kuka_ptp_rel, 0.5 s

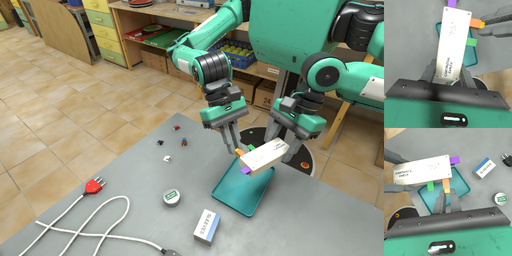R joints 75 -1 -66 74 -106 75 -12, 635 210 148, 11 53 -84, 98 -17 1, 11. L joints 74 61 -66 121 -107 88 45, 556 286 140, 33 -6 -94, -19 -98 -1, 49. Torso joints 575. Camera 942 447 560, -44 -60 -67, -77 64 -6

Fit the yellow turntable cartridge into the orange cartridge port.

R: PTP_REL {A1 -0.02, A2 -0.02, A3 -0.04, A4 0.12, A5 -0.24, A6 -0.12, A7 0.58}
R: GRIP(25.8)
L: PTP_REL {A1 -0.08, A2 -0.02, A3 -0.02, A4 0.09, A5 -0.20, A6 -0.10, A7 -0.06}
L: GRIP(39.5)
